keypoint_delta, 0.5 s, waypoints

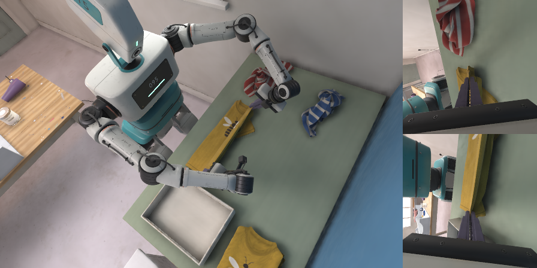R -169 948 362, -60 67 44, 54 75 -39, 4. L 59 946 676, -48 80 36, 64 60 -47, 4. Base. Camera 1004, -17 85 50, 98 20 0

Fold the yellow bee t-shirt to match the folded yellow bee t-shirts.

R519513486519527485517517487 L524521482507504495511511492 B500500500
